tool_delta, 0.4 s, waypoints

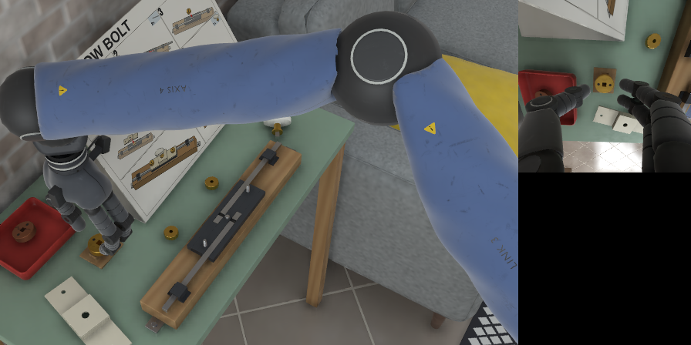R -274 928 638, 2 100 -1, 86 -2 -50, 48, tips 0 -36 177, 15 34 178, -15 34 178. Base. Camera 992, 0 77 64, 100 0 0

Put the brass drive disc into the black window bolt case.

R501498532499499503499t500500500i500500500m500500500 B500500500
